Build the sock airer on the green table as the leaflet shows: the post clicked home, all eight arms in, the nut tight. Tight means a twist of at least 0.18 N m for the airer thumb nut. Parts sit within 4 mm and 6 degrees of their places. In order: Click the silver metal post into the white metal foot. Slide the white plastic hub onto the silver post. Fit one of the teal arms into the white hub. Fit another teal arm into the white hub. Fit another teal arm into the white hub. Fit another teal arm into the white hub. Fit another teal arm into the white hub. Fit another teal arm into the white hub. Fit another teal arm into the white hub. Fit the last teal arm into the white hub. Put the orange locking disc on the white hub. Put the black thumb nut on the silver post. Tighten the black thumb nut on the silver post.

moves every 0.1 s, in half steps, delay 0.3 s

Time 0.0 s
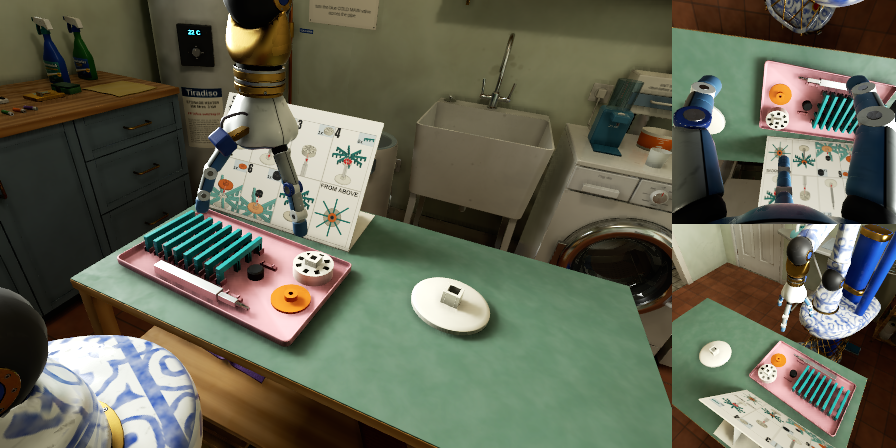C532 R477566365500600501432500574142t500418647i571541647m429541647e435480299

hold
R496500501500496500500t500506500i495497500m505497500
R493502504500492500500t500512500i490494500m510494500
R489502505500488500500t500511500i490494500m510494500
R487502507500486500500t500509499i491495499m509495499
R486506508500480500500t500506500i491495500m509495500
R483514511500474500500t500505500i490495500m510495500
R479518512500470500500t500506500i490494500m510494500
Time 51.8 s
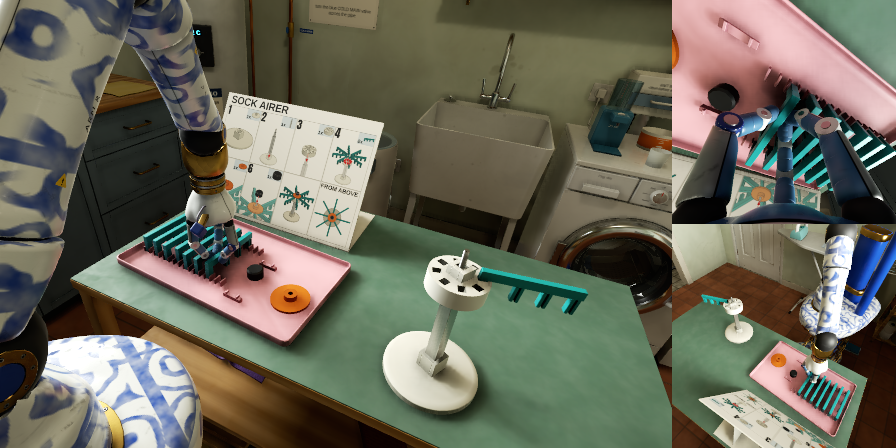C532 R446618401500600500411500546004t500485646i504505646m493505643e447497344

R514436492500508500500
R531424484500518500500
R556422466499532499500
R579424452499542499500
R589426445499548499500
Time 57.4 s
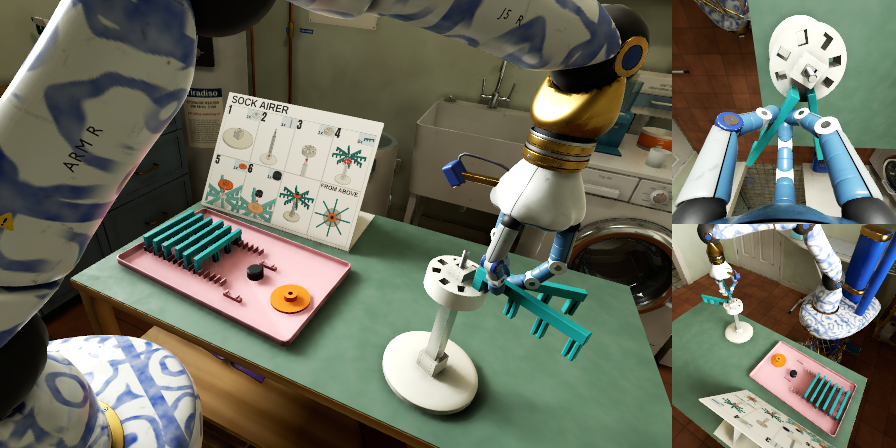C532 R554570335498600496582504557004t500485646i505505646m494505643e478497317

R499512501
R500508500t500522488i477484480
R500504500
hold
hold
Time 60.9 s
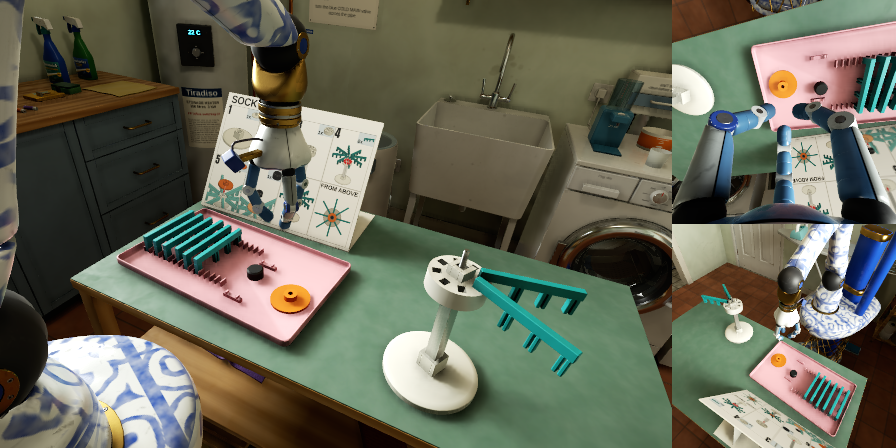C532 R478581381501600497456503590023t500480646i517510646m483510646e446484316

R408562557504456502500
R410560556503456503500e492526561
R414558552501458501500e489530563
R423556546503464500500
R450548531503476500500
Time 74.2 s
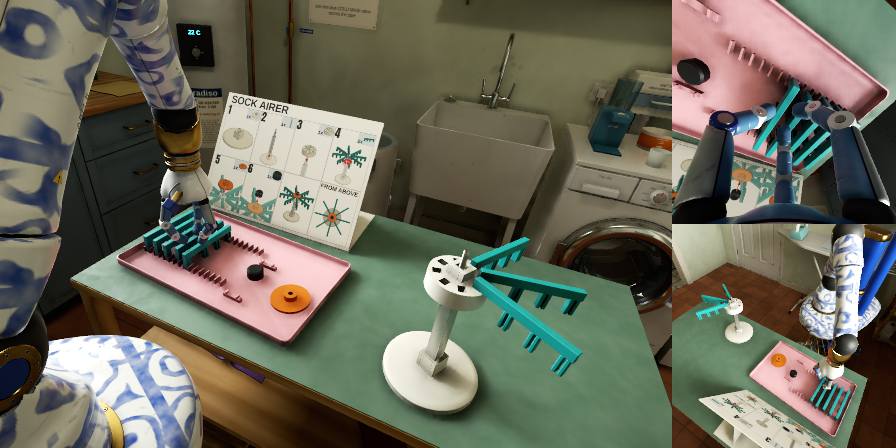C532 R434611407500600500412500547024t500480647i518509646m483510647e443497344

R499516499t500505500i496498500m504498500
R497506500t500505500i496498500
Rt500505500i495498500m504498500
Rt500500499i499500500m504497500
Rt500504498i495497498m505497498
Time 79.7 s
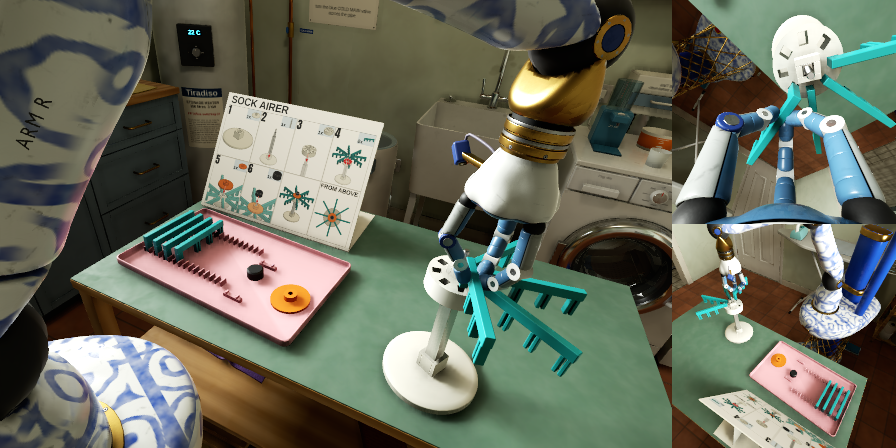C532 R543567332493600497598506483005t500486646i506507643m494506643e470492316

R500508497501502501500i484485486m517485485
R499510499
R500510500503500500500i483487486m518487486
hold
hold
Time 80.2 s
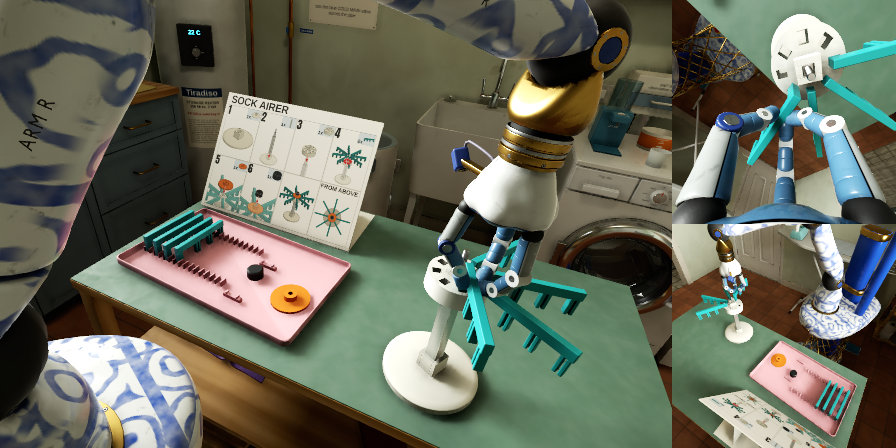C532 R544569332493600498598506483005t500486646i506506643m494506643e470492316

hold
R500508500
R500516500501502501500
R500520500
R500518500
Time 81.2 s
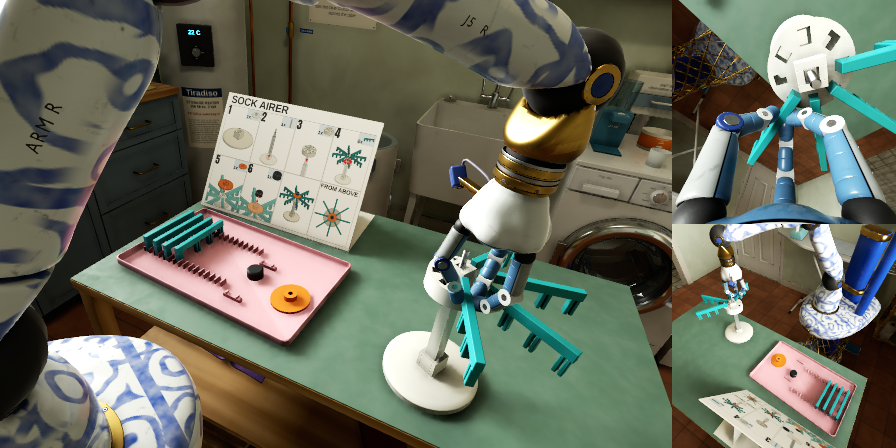C532 R543575332492600500598507482005t500486646i506507643m494507643e471493316

R500498500t500505498i495496497m505496497
Rt500499500i501500500m499500500
Rt500499500i501501500m499501500
Rt500499500i501501500m499501500
R500496500t500499500i502501500m498501500
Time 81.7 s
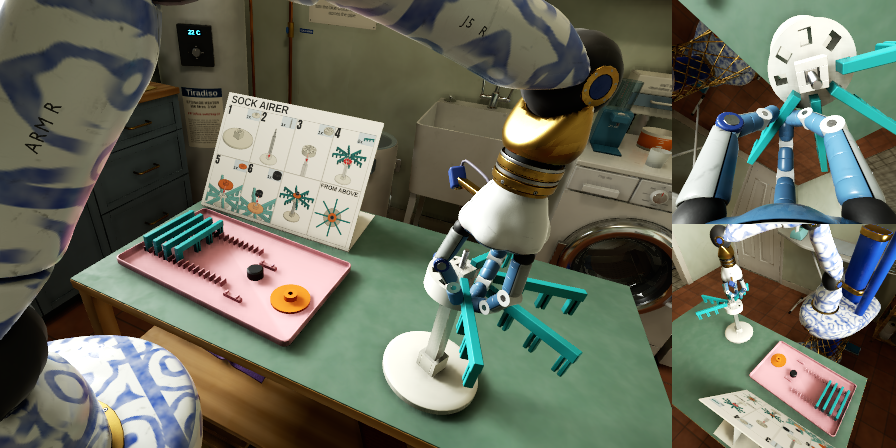C532 R543575332492600500598507482006t500485646i506507644m494507644e471493316

R500480500t500497499i503501500m498501500
R497462503500498500500
R480444514501484499500i503501500m497501500
R458434529501468499500t500499500i505501501m495501501
R434436547500450500500i506501502m494501502
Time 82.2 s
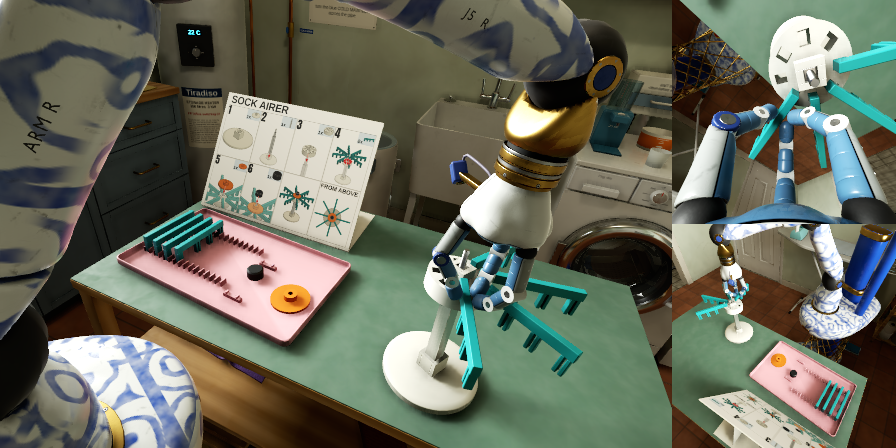C532 R543572332493600500598507482013t500482646i509509644m491509644e471493316

R417452558500438500500m495501502
R405488566500432500500t500499501i504500502m496500502
R401520567500432500500
R404540567500434500500
R404546567503432500500
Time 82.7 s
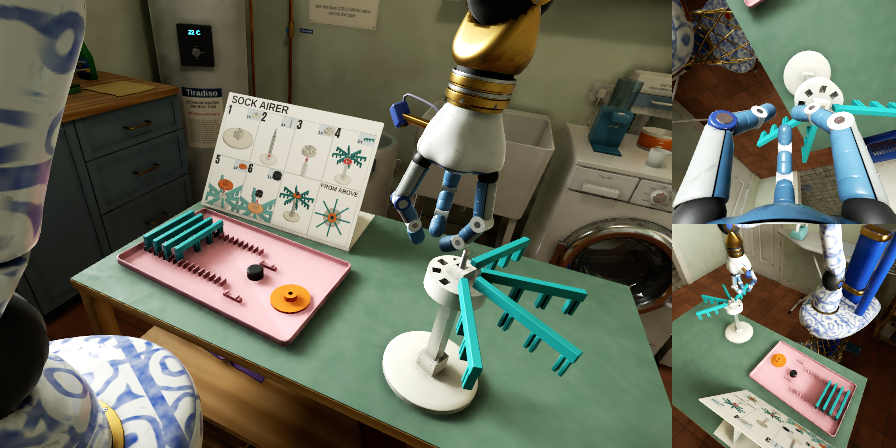C532 R528558342495600498598506521021t500481646i515510645m485510646e460487313

R404546564503432500500
R402546566501432501500
R402548566501434501500
R405548566501434501500
R405546566504432502500
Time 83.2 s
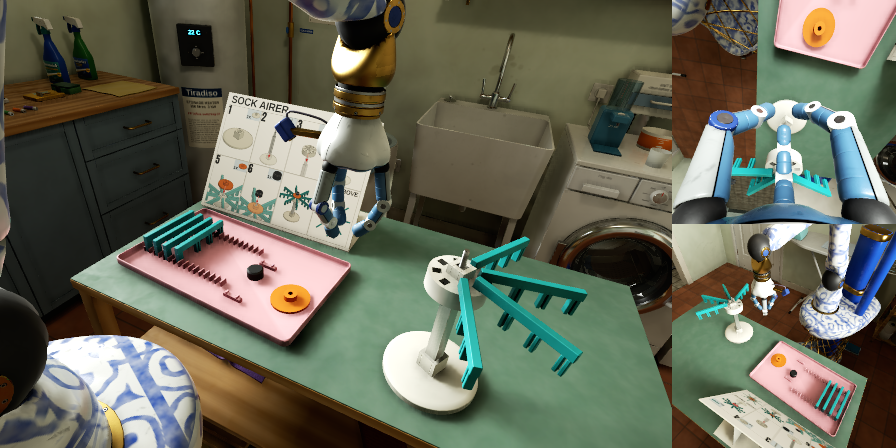C532 R505568358498600496572504570023t500480647i517509646m483510647e448483310

R404546567504432502500
R404548564503434503500
R405548563501434501500
R405546566503434500500
R405546566503432503500
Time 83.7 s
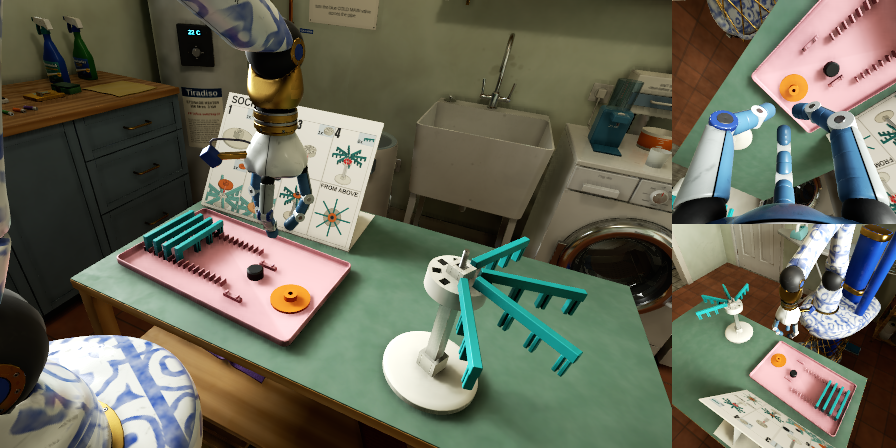C532 R477582377501600497512503599023t500480647i517509646m483510647e444483314

R405548566503432503500e493520556
R405548566503434503500
R402548566503434503500
R407546565503434503500
R412546559503438503500
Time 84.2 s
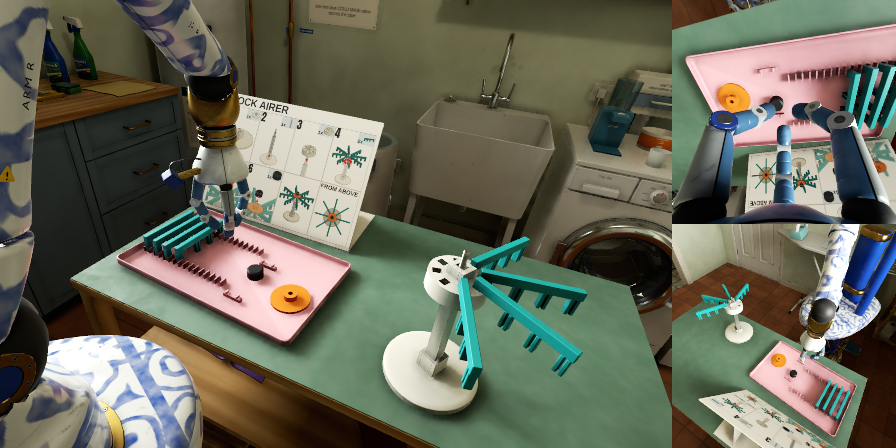C532 R452595394501600498453502588023t500480647i517509646m483510647e443487326

R421544553503444503500
R447542537501462501500
R477536516501482501500
R496522504
hold
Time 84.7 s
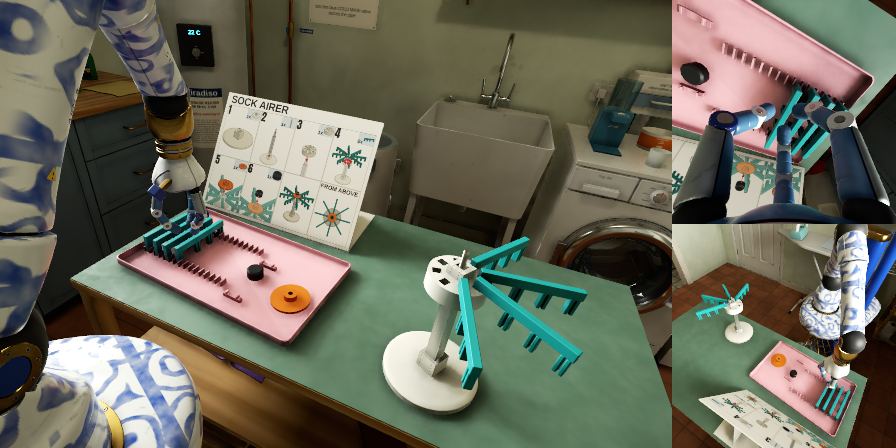C532 R429607409500600499414501550023t500480647i517509646m483510647e441496343

hold
hold
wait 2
R501514504
R503528509
R504534507
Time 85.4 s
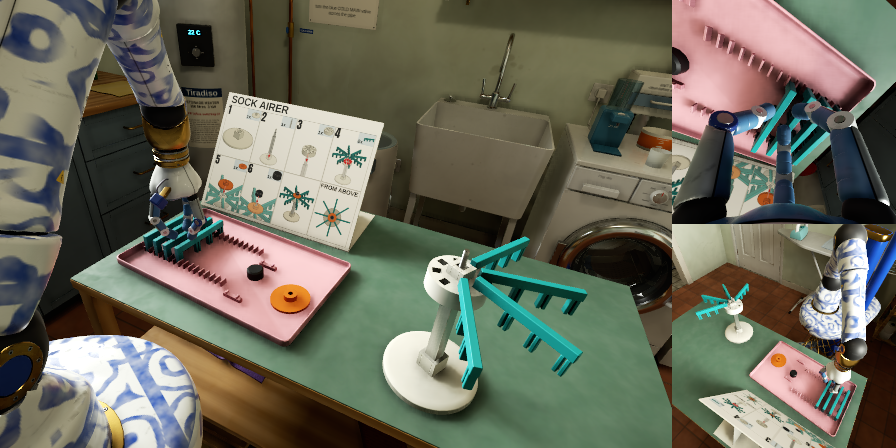C532 R428611410500600500412500547023t500480647i517509646m483510647e441499347

R503528503t500503500i498499500m503498500
R501516501501500499500t500505500i496498500m505497500
R499506501t500506500
Rt500505500i496498500m505497500
R499500501t500500499i496498500m501500499
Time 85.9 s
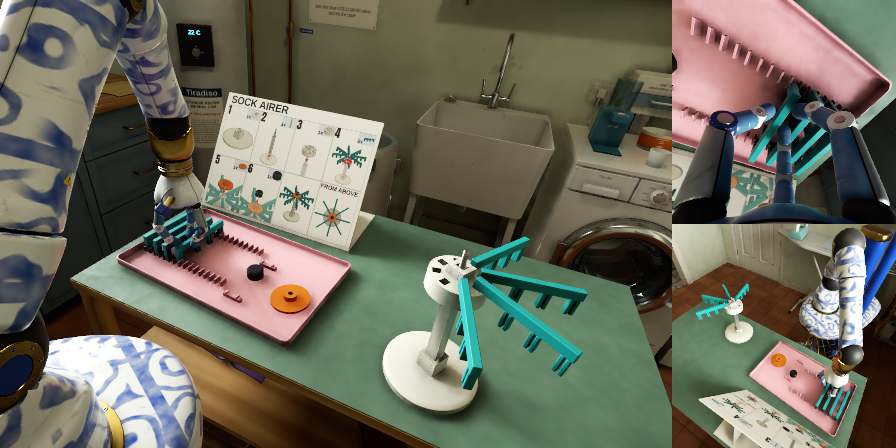C532 R429616411500600500412500547023t500480647i517509646m483510647e441502351

R499500501i495497500
Rt500500499
Ri495496500
Rt500501500i498498499
Rt500508496i489493493m509494495
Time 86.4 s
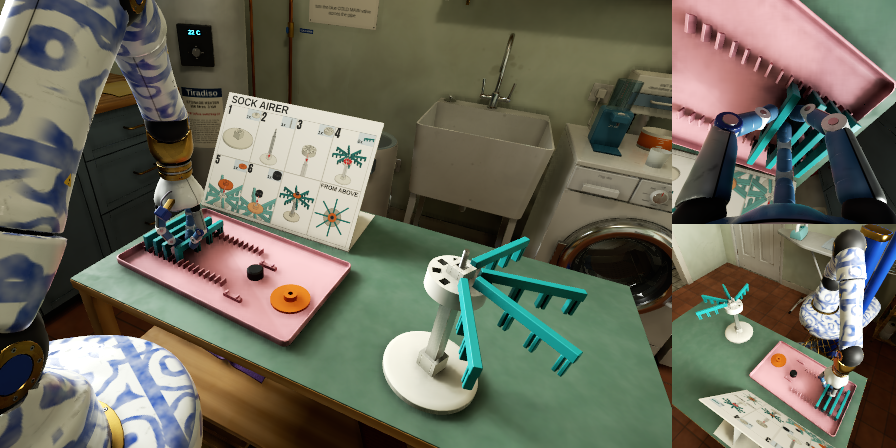C532 R428617412500600500412500547014t500483647i512507647m488508647e441503351

Rt500517491i481488485m519489488
Rt500522488i476485480m523486483
Ri480485483m518488486
R500496500i481485484m517488487
R500480500
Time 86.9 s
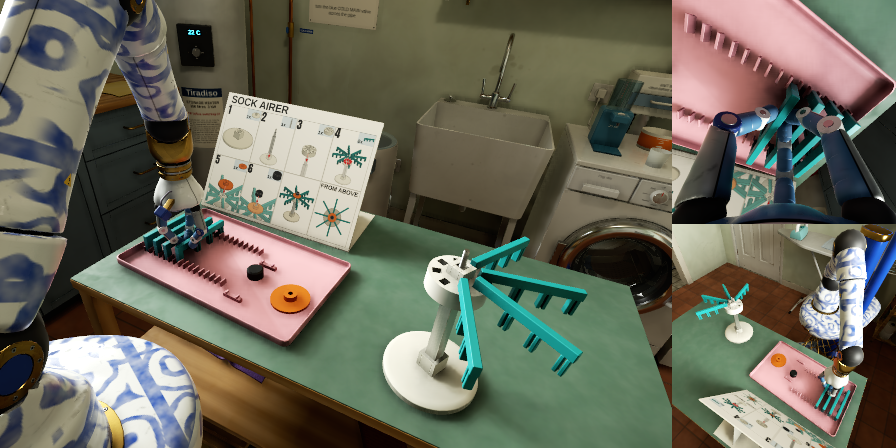C532 R428617412500600500412500547006t500484646i505505645m493506644e441502351

R501458499t500520488m516487487
R516440493
R537430484500498500500i482484485m519488486
R569434470500496500500
R593444458500492500500
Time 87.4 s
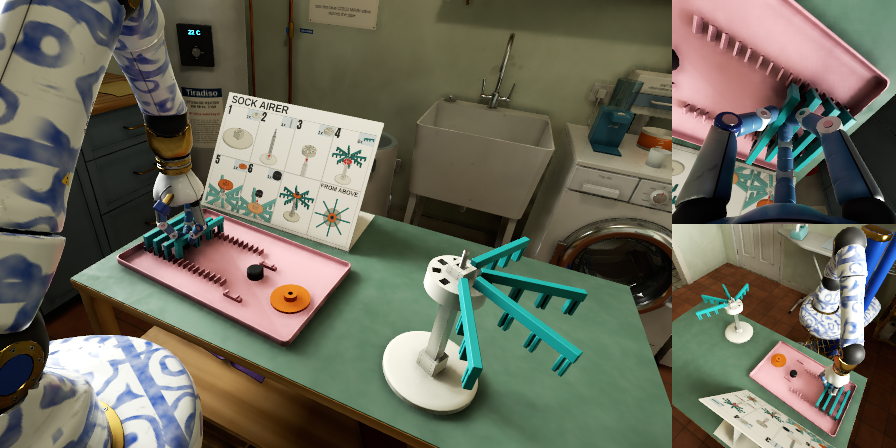C532 R428613412500600500412500547004t500485646i505505644m494505643e441501349

R606450454500492500500t500519489i479485482
R607450453501492499500
R609450451501492499500
R607450450499492499500
R609450451499492499500
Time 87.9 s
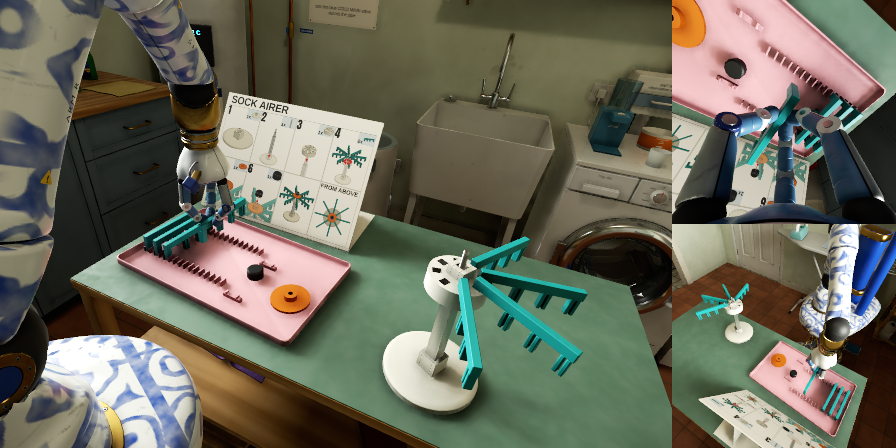C532 R447598404500600501410500543004t500485645i505505645m494506643e447492335

R608450454500492497500
R610450453501492499500
R607452453501492499500
R607452453500492497500
R607450453500492497500
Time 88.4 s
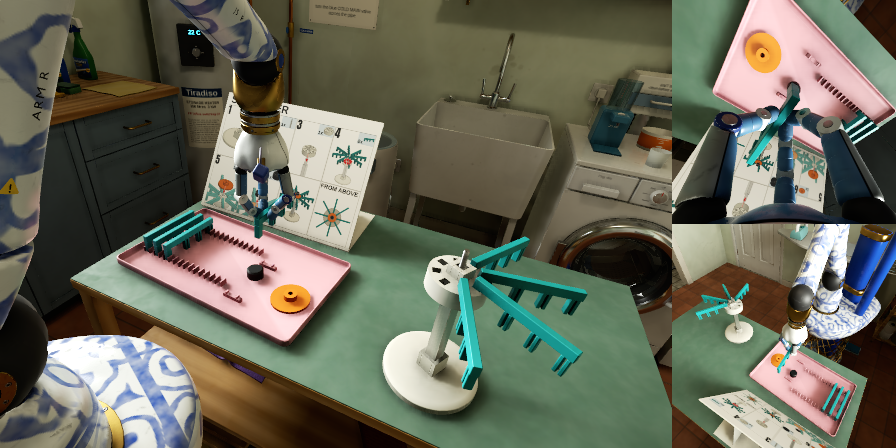C532 R475584391501600503407500536004t500485645i505505645m494506643e451486321

R607452453500492497500
R609454451501492499500
R609454451500492500500
R610458450499492499500
R610464450500492497500
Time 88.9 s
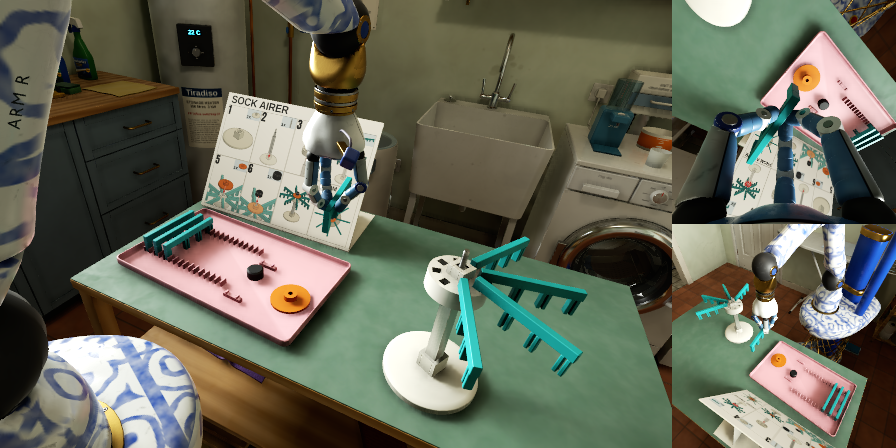C532 R503572379502600504404501529004t500485645i505505645m494506643e456486314

R613470450501492499500
R607482453501492499500
R597500457501494499500
R563520470500496497500
R529530486500498497500
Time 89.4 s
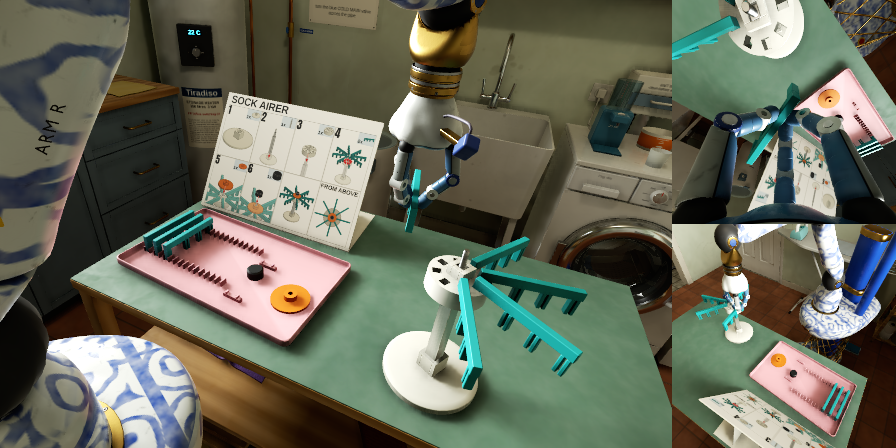C532 R529562368502600505402501522004t500485645i505505645m494506643e468490313

R504522499
hold
R500502500
hold
hold
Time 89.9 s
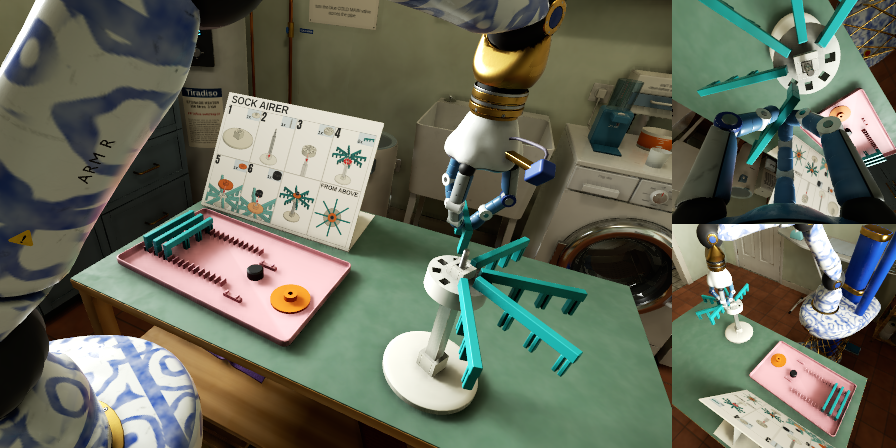C532 R546565360502600505402501518004t500485645i505505645m494506643e477496313

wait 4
R499506499
R499510499
R499510499
R499508501
R499508501
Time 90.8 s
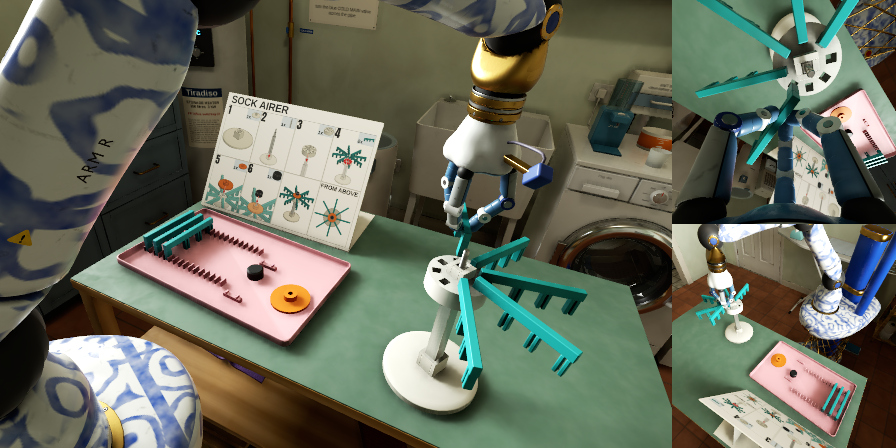C532 R546566360503600505402502518004t500485645i505505645m494506643e477495313

R499508501
R499508501
R500508500
R500508500499500501500
R500508500
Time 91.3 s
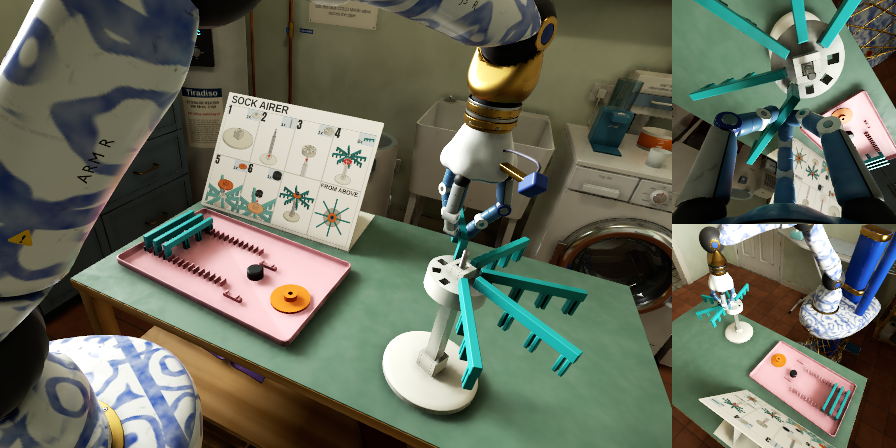C532 R546568360503600505402502518004t500485645i505505645m494506643e477495313

hold
R500502500
hold
hold
R499508501
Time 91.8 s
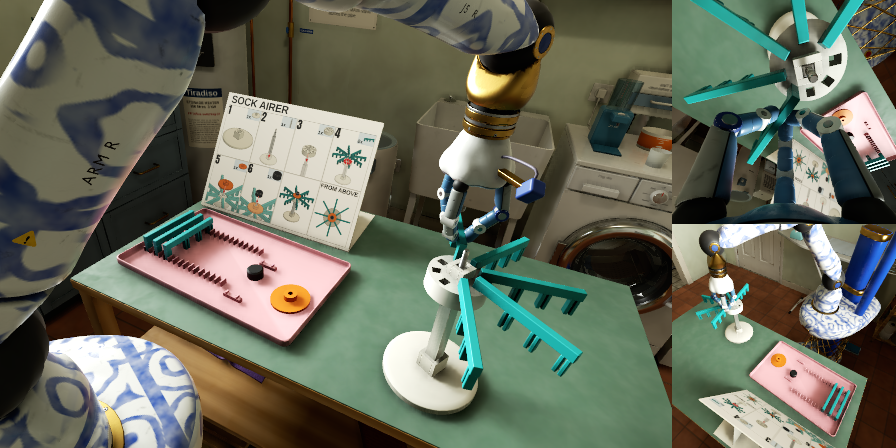C532 R546570360502600505402501518004t500485645i505505645m494506643e478496313

R499516501499498501500
R500518500
R500516500
R499512499
R500508500
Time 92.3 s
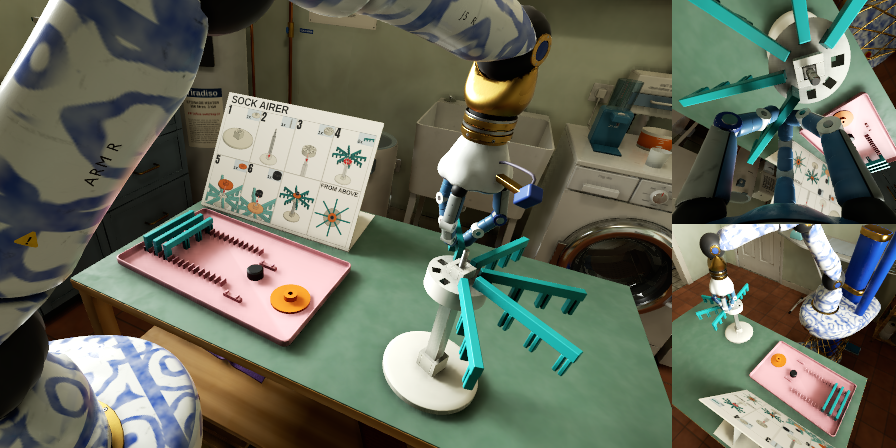C532 R546572361502600504402501517004t500485645i505505645m494506643e478496314

R500504500
hold
hold
Ri479486483m518487486
R500498500t500514493i486490489m512491491
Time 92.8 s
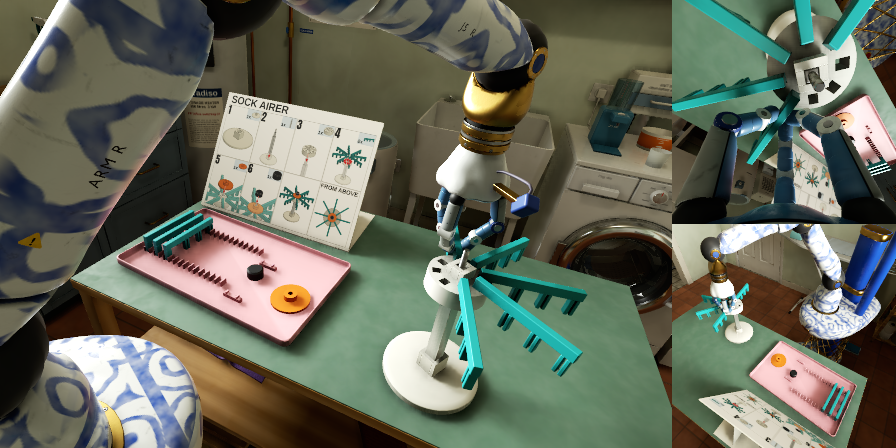C532 R546575361501600504401501517004t500485645i505505645m494506643e479497314

Rt500503498i501498498m499498499
Rt500496501i511504502m490504503
Rt500495501i513504502m488504503
R500496500t500495501i513504502m488504503
R500480500t500497500i506502501m494502501
R494462503t500499500m499501500
R469456513500502500500t500501500m501500500
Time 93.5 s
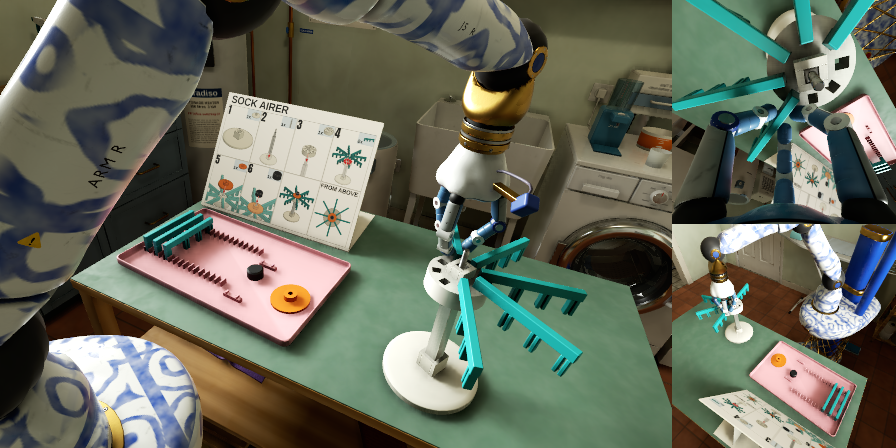C532 R546575361501600504401501517020t500481646i514509646m485509646e479497314

R437464527500504500500i499500500
R410486539499506501500
R394506546499508501500
R387522550499508501500
R386530548499508501500
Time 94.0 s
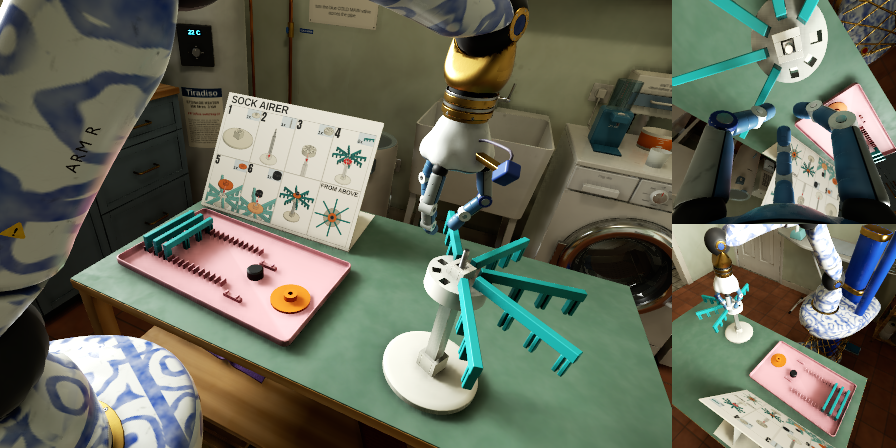C532 R537566364502600504402501519025t500480647i518510647m482510646e473493314

R389536549499508501500
R391538549499508501500
R389540549500508503500
R390540547501508501500
R391540549500508500500
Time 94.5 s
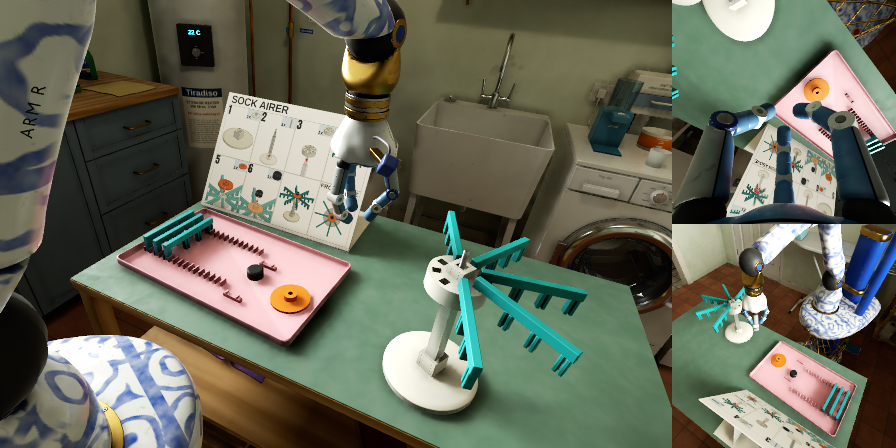C532 R508574377502600502404501526025t500480647i518510646m482510646e460487315

R390540550499508501500
R389542549500508503500
R392542546500508503500
R392542546500508503500
R391542549500508500500e476514548
